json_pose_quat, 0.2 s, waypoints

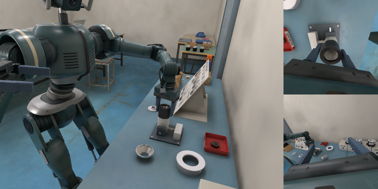R 336 -337 401, 77 63 -7, 63 -77 5, 110. L 468 173 123, 0 0 -100, -100 6 0, 63. Base. Camera 763 -585 566, -45 79 -41, 86 51 5
{"right": {"position": [0.336, -0.337, 0.401], "rotation": [0.214, -0.683, -0.261, -0.648], "gripper": 0.110}, "left": {"position": [0.468, 0.173, 0.123], "rotation": [0.002, 0.687, -0.727, 0.001], "gripper": 0.063}, "base": [0.000, 0.000, 0.000]}

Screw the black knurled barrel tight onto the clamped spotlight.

{"left": {"rotation": [0.002, 0.858, -0.513, 0.001]}}
